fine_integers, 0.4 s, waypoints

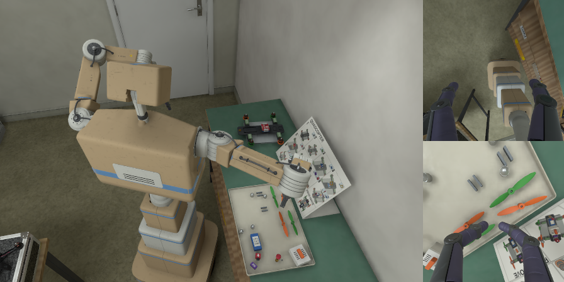R 92 -592 78, 0 0 -100, 96 -30 0, 18, tips 0 -18 146, 0 17 146. L 383 144 280, 0 0 -100, 0 -100 0, 126, tips 0 75 146, 0 -74 147. Base. Camera -645 -438 1293, 64 17 -75, 25 -97 -1
9156,-59151,7814,-25257,-18633,2,1756,0,-1754,14563,0,1662,14592,38283,14391,27951,-31393,2,23,12610,0,7454,14602,0,-7406,14654,0,0,0

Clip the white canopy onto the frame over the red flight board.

-4446,-65044,7961,-28354,-13405,-21,2096,0,-1925,14657,0,1843,14669,38313,14374,27956,-31394,4,11,12610,0,7454,14602,0,-7406,14654,-19,-6,-2
